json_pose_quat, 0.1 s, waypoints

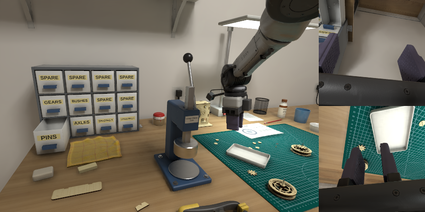R 330 -700 128, -11 -6 -99, 51 -86 -1, 28. L 496 84 397, 0 0 -100, 0 100 0, 94. Base. Camera -130 -267 351, 91 -31 -27, -31 -95 3
{"right": {"position": [0.330, -0.700, 0.128], "rotation": [0.014, 0.963, 0.263, -0.061], "gripper": 0.028}, "left": {"position": [0.496, 0.084, 0.397], "rotation": [0.000, 0.000, 1.000, 0.000], "gripper": 0.094}, "base": [0.000, 0.000, 0.000]}

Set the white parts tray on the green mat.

{"done": true}
